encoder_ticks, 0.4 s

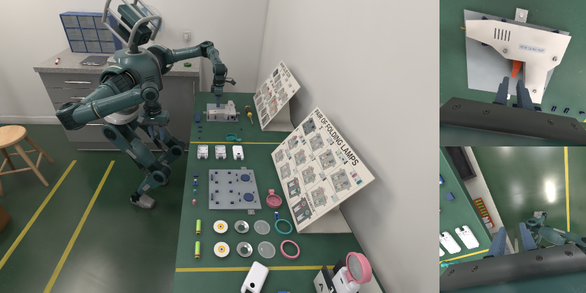R joints 122 90 -104 119 -81 105 109, 330 -409 120, 0 1 -100, -98 -19 -1, 29. L joints 103 25 -101 91 102 -84 -102, 478 78 64, 0 0 -100, 23 -97 0, 18. Torso joints 264. Base. Camera 761 -1130 695, -17 78 -61, 97 24 4
3433,3071,864,3399,1130,3241,3288,29,3218,2329,895,3087,3205,1092,888,18,264,0,0,2048

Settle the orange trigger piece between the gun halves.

3432,3072,864,3399,1130,3240,3288,29,3259,2336,903,3118,3239,1074,909,58,264,0,0,2048
